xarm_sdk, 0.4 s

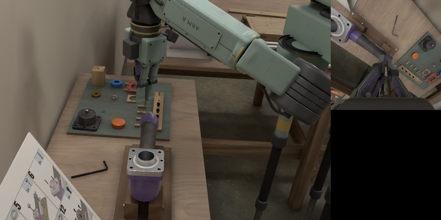R 647 -2 217, 0 -1 -100, 31 -95 1, 3. Camera 898 758 666, -32 -79 -52, -94 34 6
arm.set_servo_cartesian([646.7, -2.5, 217.2, 179.7, 0.2, 18.2])
arm.set_gripper_position(25)

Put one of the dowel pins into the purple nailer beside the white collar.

arm.set_servo_cartesian([692.8, 86.6, 227.7, 179.9, -0.1, 18.3])
arm.set_gripper_position(0)
